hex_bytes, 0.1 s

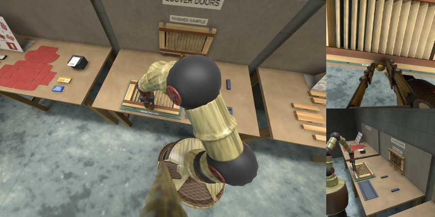R -104 777 361, 0 100 0, 100 0 -1, 37. Base. Head 11 66. Camera 850, 0 91 40, 100 0 0

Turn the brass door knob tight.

800800800800800800FFF800800800800800
